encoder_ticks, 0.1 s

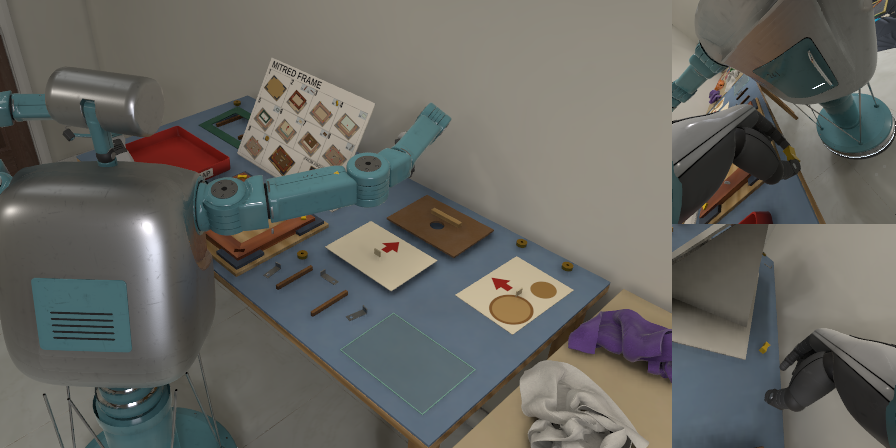R joints 120 78 -96 50 117 -69 -49, 555 -637 74, 4 2 -100, 96 29 4, 23, tips 15 20 125, 15 73 126, 7 44 74. L joints 125 37 -100 113 137 -69 -69, 395 79 77, 0 0 -100, 71 70 0, 10, tips 16 -29 124, 16 -63 125, 7 -45 63. Torso joints 126. Base. Camera -972 -505 973, 81 3 -58, 4 -100 0
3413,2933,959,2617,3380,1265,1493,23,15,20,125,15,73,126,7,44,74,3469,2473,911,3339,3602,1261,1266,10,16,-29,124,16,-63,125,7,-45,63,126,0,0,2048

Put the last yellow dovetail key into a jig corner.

3391,2916,957,2627,3385,1296,1511,23,15,20,125,15,73,125,7,44,73,3469,2473,911,3338,3602,1261,1265,0,17,-41,120,17,-51,122,7,-45,63,126,0,0,2048
